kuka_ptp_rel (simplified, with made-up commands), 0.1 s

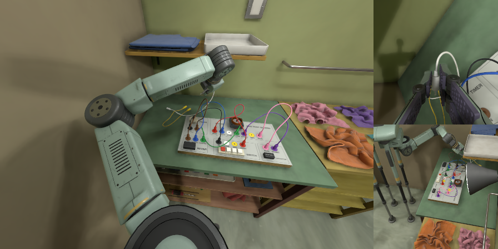R joints -30 103 71 107 112 89 -9, 791 -223 207, 67 -11 -74, -71 -41 -58, 13. Torso joints 559. Base. Camera 237 -15 513, 72 -13 -69, -18 -98 0

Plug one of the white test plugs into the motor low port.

PTP_REL {A1 0.66, A2 -2.01, A3 -1.52, A4 3.39, A5 2.10, A6 0.83, A7 -8.99}
GRIP(11.3)
